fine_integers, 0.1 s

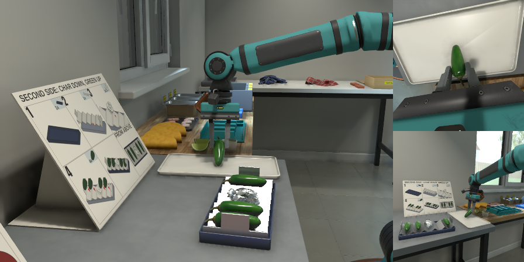R 591 -130 59, 2 13 -99, 100 -9 1, 32. Camera 699 957 359, -4 -97 -23, -100 4 -1
59109,-13033,5928,-22596,-20580,-1598,3159

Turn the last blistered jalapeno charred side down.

59027,-12846,4102,-22424,-20868,-2794,3017
